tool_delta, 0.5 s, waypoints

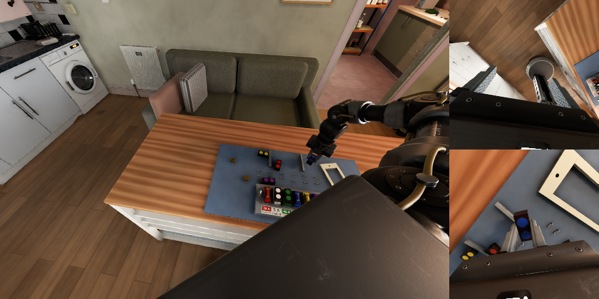R 440 660 499, 0 100 1, 75 0 -66, 25. L -577 172 79, 0 100 0, 88 0 48, 110. Base. Head -29 50. Camera 740, 0 76 65, 100 0 0

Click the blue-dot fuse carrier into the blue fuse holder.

R320530472500498449475 L500500500 B500500500
